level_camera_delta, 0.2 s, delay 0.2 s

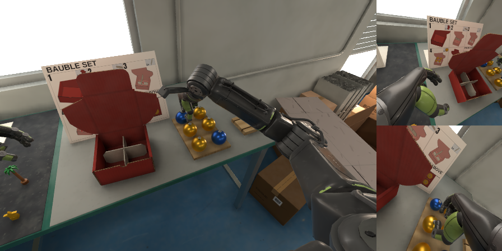R -9 414 514, 0 100 1, -30 -1 95, 10, tips 17 28 105, 18 63 107, 6 44 73, -10 40 65, -21 39 59. L -428 342 292, 73 69 4, 30 -26 -92, 57, tips 15 -11 124, 23 -83 125, 7 -83 125, -10 -40 66, -22 -39 60. Base. Camera 534, 0 67 74, 100 0 0

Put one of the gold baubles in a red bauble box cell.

R516526513500501500502t500499501i500503501m500500502r500500501l500500501 L500500500500500500501t500500500i500500500m500500500r500500499l500500500 B500500500
